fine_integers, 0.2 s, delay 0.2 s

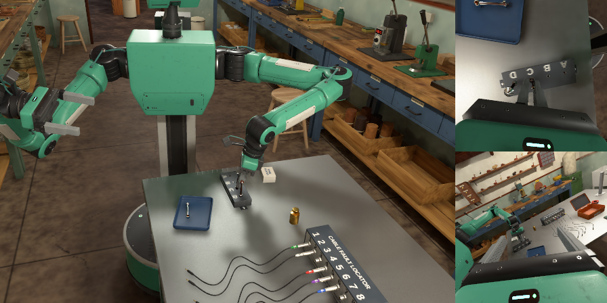R 675 -195 381, 7 98 -17, 97 -10 -20, 110. L 508 226 52, -4 -25 -97, -99 17 -1, 10. Camera 1544 65 792, -85 10 -51, 9 100 4
67467,-19492,38080,-14841,-11191,-10336,11000,50845,22586,5201,18929,-22452,2546,1035

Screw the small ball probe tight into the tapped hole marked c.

67428,-19459,38105,-14835,-11200,-10346,11000,50145,22411,5212,26861,-13425,3613,1035
